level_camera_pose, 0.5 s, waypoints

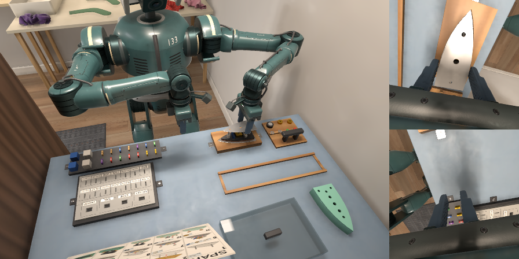R -45 592 544, 0 100 1, 23 1 -97, 23. L 192 649 605, -1 100 -2, -28 1 96, 55. Base. Camera 743, 0 74 67, 100 0 0
R489648386500600501523501403023 L548662401499600498472501596055 B500500500

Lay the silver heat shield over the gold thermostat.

L548664403499600499476500597049
